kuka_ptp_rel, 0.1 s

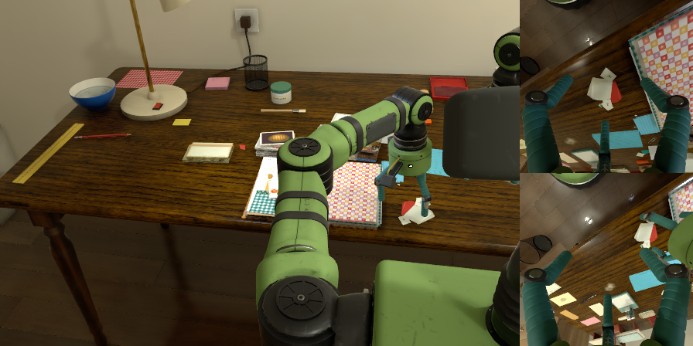R joints 103 16 -83 67 -82 105 -127, 545 -72 936, 0 0 -100, 0 100 0, 102. L joints 91 13 -90 56 94 -88 43, 592 61 800, -1 -9 -100, 0 100 -9, 102. Torso joints 560. Camera -276 153 1490, 78 21 -58, 21 -97 -7

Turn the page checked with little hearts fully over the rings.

R: PTP_REL {A1 0.00, A2 -0.04, A3 -0.01, A4 -0.07, A5 -0.01, A6 0.00, A7 -0.03}
R: GRIP(102.0)
L: PTP_REL {A1 -0.15, A2 -0.24, A3 -0.01, A4 -0.44, A5 -0.08, A6 0.10, A7 -0.21}
